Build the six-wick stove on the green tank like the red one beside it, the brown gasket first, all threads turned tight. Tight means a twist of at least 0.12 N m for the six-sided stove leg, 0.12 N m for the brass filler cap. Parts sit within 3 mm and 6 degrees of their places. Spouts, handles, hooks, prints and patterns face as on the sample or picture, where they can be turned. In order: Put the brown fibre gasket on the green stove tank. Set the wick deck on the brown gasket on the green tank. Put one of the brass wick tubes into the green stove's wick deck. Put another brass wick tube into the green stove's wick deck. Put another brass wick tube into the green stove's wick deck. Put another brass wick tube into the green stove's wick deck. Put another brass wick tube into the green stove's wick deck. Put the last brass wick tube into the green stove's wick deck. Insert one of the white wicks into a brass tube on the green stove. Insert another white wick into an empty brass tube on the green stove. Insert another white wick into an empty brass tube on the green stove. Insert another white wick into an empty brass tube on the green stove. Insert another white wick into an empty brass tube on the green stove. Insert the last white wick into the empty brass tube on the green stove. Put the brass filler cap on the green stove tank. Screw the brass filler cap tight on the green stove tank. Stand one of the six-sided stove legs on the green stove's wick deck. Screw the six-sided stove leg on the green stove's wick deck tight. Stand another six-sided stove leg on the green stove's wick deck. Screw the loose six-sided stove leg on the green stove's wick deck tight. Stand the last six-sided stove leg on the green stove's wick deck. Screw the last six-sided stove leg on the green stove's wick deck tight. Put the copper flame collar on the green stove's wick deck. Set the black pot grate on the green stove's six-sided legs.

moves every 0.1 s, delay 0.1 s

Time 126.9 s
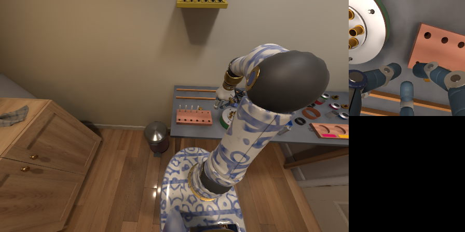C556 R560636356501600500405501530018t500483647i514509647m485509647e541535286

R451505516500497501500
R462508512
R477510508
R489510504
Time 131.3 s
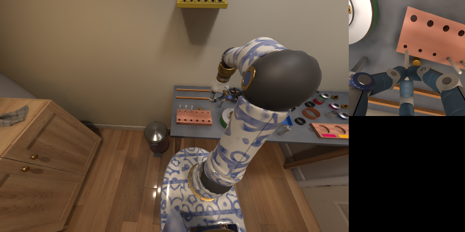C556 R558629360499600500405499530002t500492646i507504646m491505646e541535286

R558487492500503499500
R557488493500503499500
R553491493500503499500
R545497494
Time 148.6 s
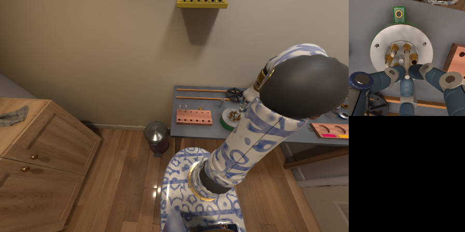C556 R591629343499600499408499539006t500489647i511505646m491505647e547535282

Rm498501499
hold
R500499500t500499501i500501501m498501501
R500496500t500499501i500501501m498501501
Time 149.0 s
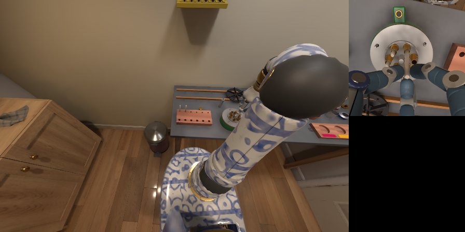C556 R591629343499600499408500539010t500487646i512506645m489506646e547535282

R499493499t500499501
R499491499t500499500
R499492499501500500500
hold
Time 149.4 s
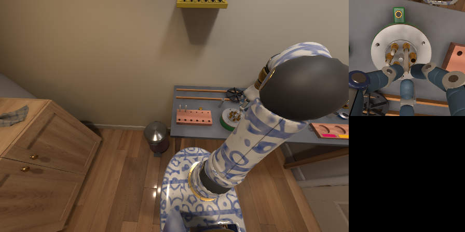C556 R591626343499600499408499539012t500486646i512507646m488507647e546534281

hold
hold
Rt500504500i496498500m505497500
hold
Rt500504500i496498500
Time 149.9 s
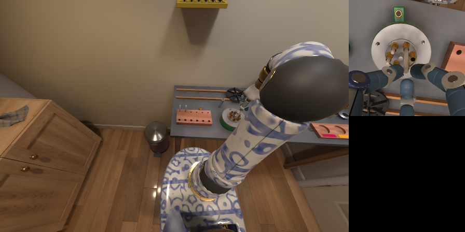C556 R590625343499600500408499539009t500487646i511506647m489506647e546534280

Rt500505500i496497500m505497499
Ri496497500m505497500
Rt500504500i496497500
Rt500502499i497498498m503498498
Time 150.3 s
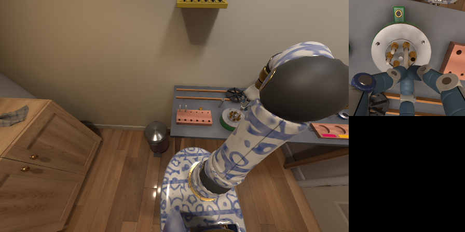C556 R590625343499600500408499539000t500492647i508504647m493504648e546534280

Rt500505498i493497497m506496496
R500501500i493497496m507496496
R500504500t500505498
R500506500t500505498
R500508500
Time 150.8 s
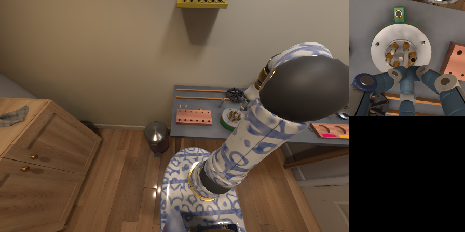C556 R590626343499600500408499539000t500492647i507504647m494503647e546534281

R500509500t500507497i491495495m509495495
R500512500t500506497
R500514500
R500515500
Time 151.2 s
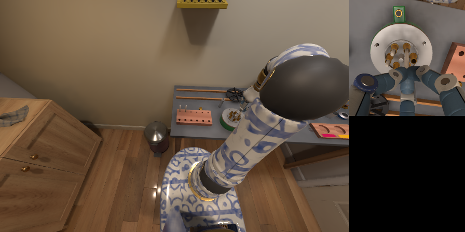C556 R591628343499600501408499539000t500494646i506504647m495504647e547535282

R499515499
R499515500
R500515500
R500515500
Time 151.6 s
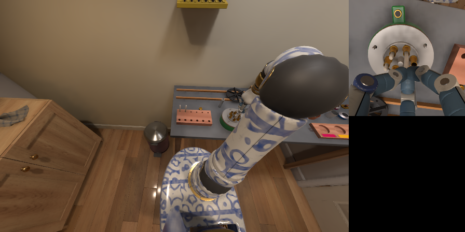C556 R591632343499600501408499539000t500494646i506503647m496504647e547535283

R500514500
R500514500
R500515499
R500515499
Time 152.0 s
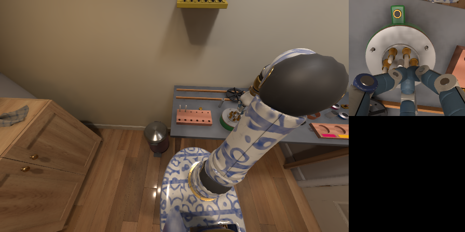C556 R591636343499600501408499539000t500494646i506503647m496504647e548535284

R500515500
R500515500
R500514500
R500514499
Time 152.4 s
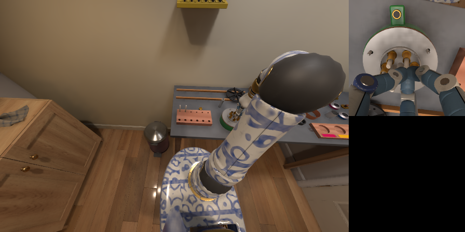C556 R591639343499600501408499539000t500494646i506503647m496504647e549536286

R499514499
R500513500
R500512500
R500511499
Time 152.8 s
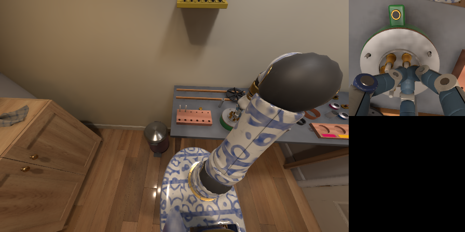C556 R591642343499600501408499539000t500494646i507503647m496504647e550537287

R499511499
R500511500
R500510500
R500509500499500500500
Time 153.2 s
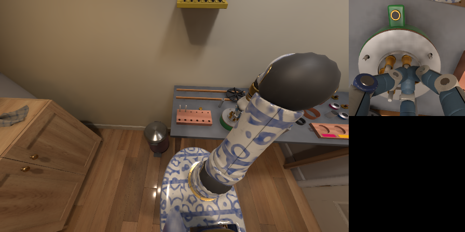C556 R591644343500600501408499539000t500494646i506503647m496504646e550537288

hold
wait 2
R500506500
R500502499
R500501500t500502499i496497497m503496497
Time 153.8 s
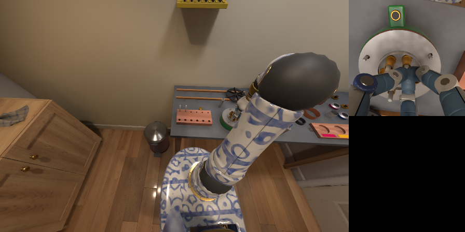C556 R591644343500600500408500539000t500494646i506503647m496505647e550537288

R500500500t500495500i502501499m496501499
R500497500t500491501i506504500m491503500
R499494500t500492500i506504500m492503500
R493489501
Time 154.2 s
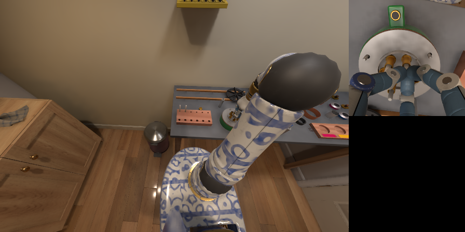C556 R590643343499600500408500539003t500490646i508504646m493505646e550537287

R485486504500499500500t500499500i502501500
R471487508500498500500t500498500i503502500m497502500
R458490512500497500500
R447494515500497500500
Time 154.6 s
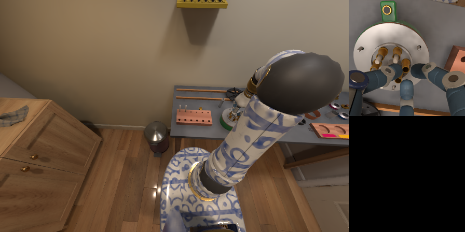C556 R584638345500600500407500538014t500485647i513507647m487507646e546535284

R441497517500496500500
R439499518500496501500
R438498519500496501500
R438498518500496501500
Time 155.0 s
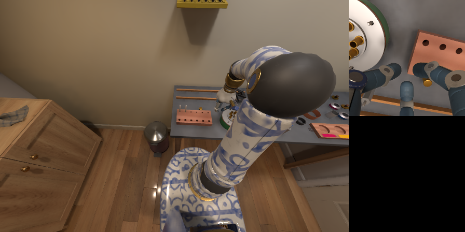C556 R560636352500600500405500533018t500483647i515509647m485509646e540534282

R438499518500496501500
R439501517500497501500
R443502517500497501500
R452505514501497501500
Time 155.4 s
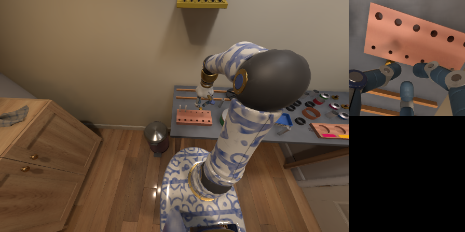C556 R534636359500600499404501528018t500483647i515509647m485509646e536535287

R463508511501497501500
R477510506
R489509504
R496506501
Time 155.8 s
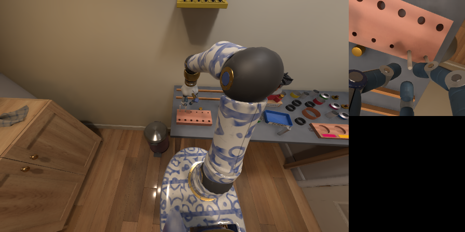C556 R518639364500600500403500524018t500483647i515509647m485509646e532537293

hold
hold
hold
R501502500
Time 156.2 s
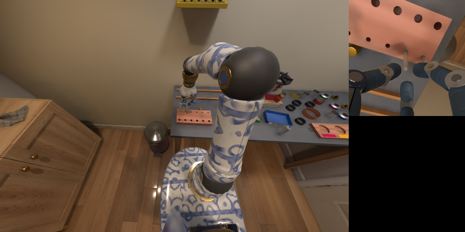C556 R517641364500600500403500524018t500483647i515509647m485509646e532538294

R501505500
R501510500
R501512500500500499500
R501511500
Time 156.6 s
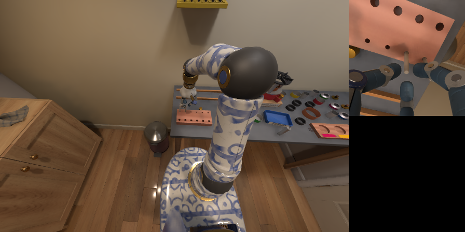C556 R517643364500600500403500524018t500483647i515509647m485509646e532538295

R500508500
hold
hold
Rt500503500i497498500m502499500
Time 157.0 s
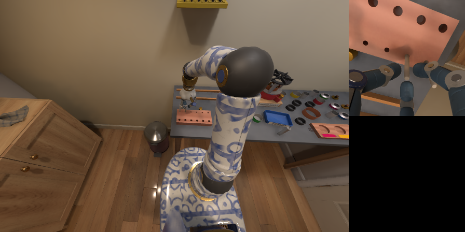C556 R517646364500600500403500524018t500483647i515509647m485509646e532539297

Rt500505500i496497500m504498500
Rt500505500i496497500
Rt500505500i495497500m504498500
Rt500505500i495497500m504497500
Rt500505500i495497500m504497500
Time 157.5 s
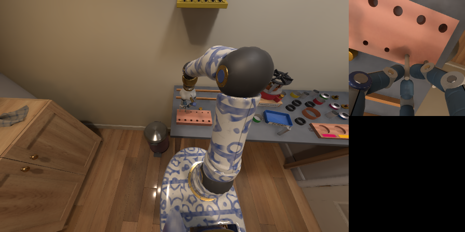C556 R517646364500600500403500524009t500488647i511506647m489507647e532539297

Rt500503500i497499500m502499500
Rt500505497i492496495m507496496
Rt500510493i485492489m514492490
Rt500515490i480489485m519489486
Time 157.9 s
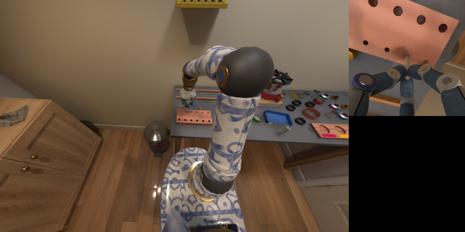C556 R517646364500600500403500524004t500491647i509505648m490506647e532539297

Rt500514492i482490487
hold
hold
R500495500
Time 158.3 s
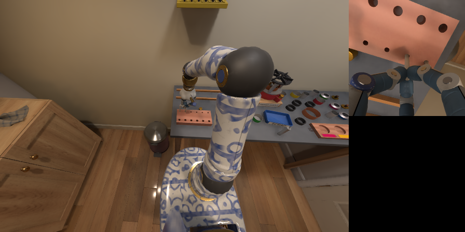C556 R517646364500600500403500524002t500492646i508504646m491505646e532539297

R500490500
R500483500
R502478499
R509478498
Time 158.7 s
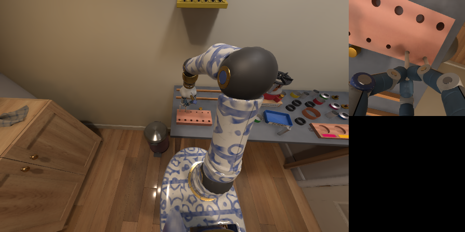C556 R517641364500600500403500524002t500492646i508504646m491505646e532538295

R518480497500501500500
R532482496499502500500
R544484494499502500500
R553486493500502500500
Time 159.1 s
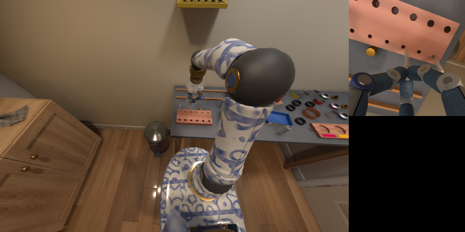C556 R527633363500600500403500526002t500492646i508504646m491505646e534536289

R557487492500503500500
R559488492500503500500
R559489492500503499500
R560489492500503499500
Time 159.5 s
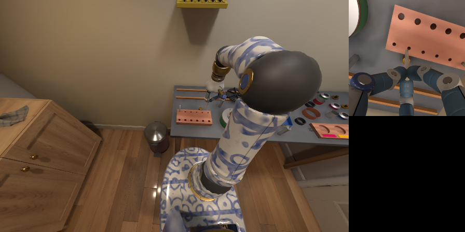C556 R551627359499600500404499529002t500492646i508504646m491505646e538535284

R559489492499503499500
R557491493499503499500
R553493493500503499500
R545497494
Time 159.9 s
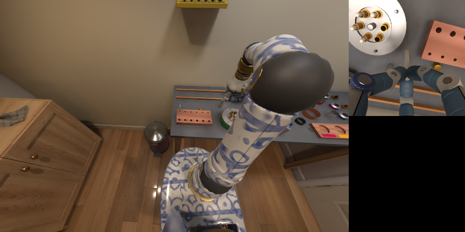C556 R576623356500600500406500533002t500492646i507504646m491505646e543535285

R535502495500502500500
R522506497m519491488
R511507499
R503505500500500499500
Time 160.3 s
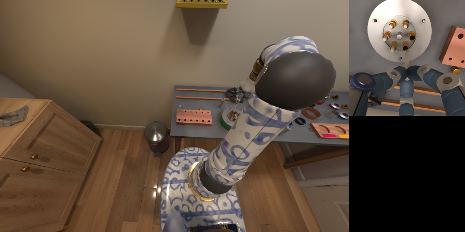C556 R588624355499600500407499536002t500492646i508504646m491505646e548537288

hold
R500500500
hold
hold
R499502500
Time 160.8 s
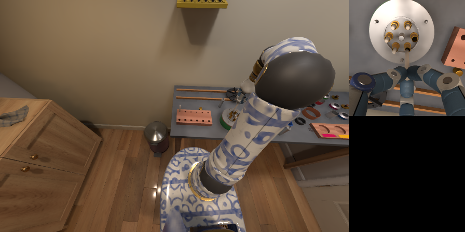C556 R589625355500600500407500536002t500492646i508504646m491505646e548537288

R499504499
R500505500501500501500
R500505500
R500505500
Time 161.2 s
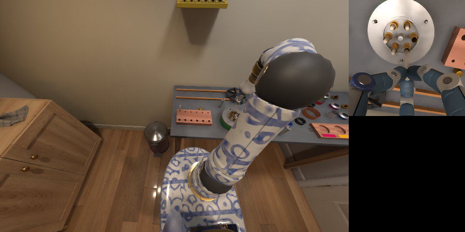C556 R589627355499600501407499536002t500492646i508504646m491505646e549537288

R500505500
R500506500
R500507500
R500508500
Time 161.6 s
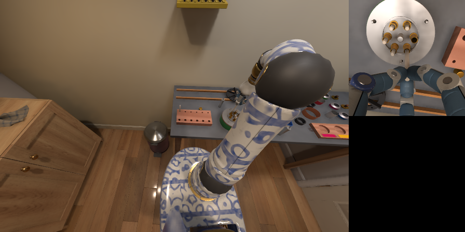C556 R589628355499600501407499536001t500492646i507504646m491505646e549537289

R500509500499500500500
R500499500
R500497500500500500500i482492489
hold
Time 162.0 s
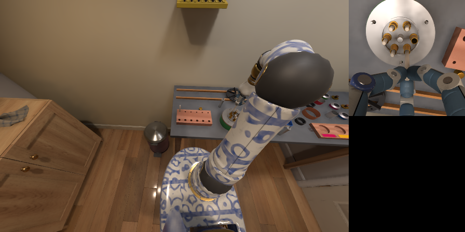C556 R589628354499600500407499536002t500492646i507504646m491505646e549537289

hold
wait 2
Rt500507496i490495494m511494493
R500500500499500500500t500501500i499499500m501499500
Rt500499500i501500500m499500500
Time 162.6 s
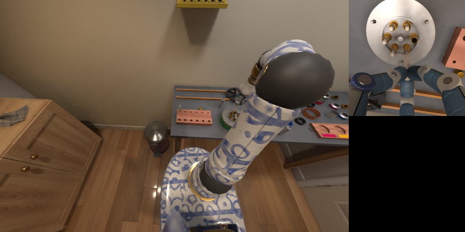C556 R589629354499600501407499536002t500492646i508504646m491505646e549537289

Rt500499500i501501500m499501500
Rt500498499i501501499m499501499
Rt500498499i502501499m498501499
Rt500498499i502501499m498501499
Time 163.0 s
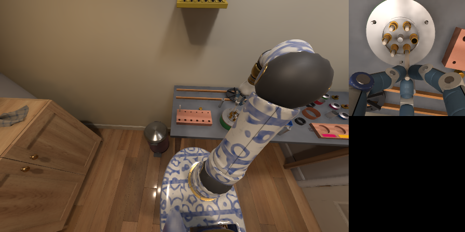C556 R589629354499600500407499536006t500490646i509505647m489506647e549537289

Rt500498500i502501500m499501500
R500499500t500498501i502501501
R500497500t500498501m500500501
R500494500t500498501
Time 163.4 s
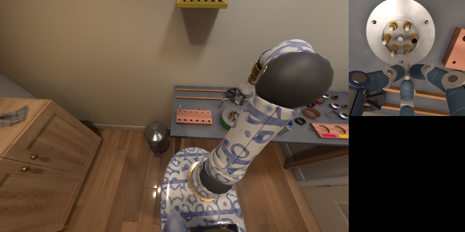C556 R589628354499600500407499536011t500487646i512506646m487507646e549537289

R499491500
R499491500499500499500
hold
hold
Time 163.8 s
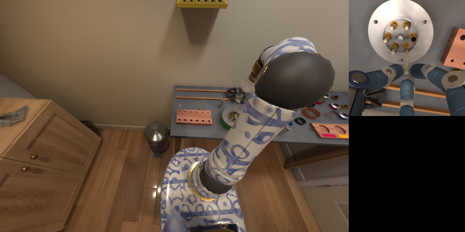C556 R589625355500600499407500536012t500486647i512507647m487507647e548537288

hold
Rt500505500i496498500m504497500
hold
Rt500505500i495498500m505497500
Rt500505500i495497500m505497500
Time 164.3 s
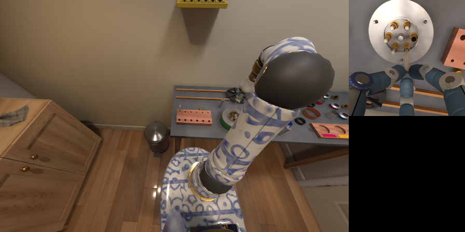C556 R589625355500600499407501536005t500490647i509505647m490505647e548537288

Rt500505500i495497500m505498500
Rt500502499i498499499m503499499
Rt500505498i494496497m506496497
Rt500505497i493496496m507496496
R500501500
R500504500t500505498
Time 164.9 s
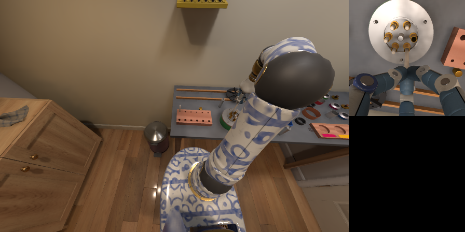C556 R589625355500600499407501536000t500493647i506504647m493504647e548537288

R500507500
R500509501
R500510500t500506497i492495495m507496496
R500513500t500506497m507495496
